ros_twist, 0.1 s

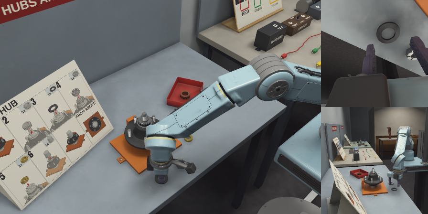R 351 587 904, -1 -1 -100, 74 -67 0, 58. Base. Camera -83 948 1755, 56 -46 -69, -64 -77 0

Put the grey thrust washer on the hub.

twist: {linear: {x: 0.007, y: 0.008, z: -0.071}, angular: {x: 0.00, y: 0.00, z: 0.00}}
gripper: {position: 0.058}
cmd_vel: {linear: {x: 0.000, y: 0.000}, angular: {z: 0.00}}
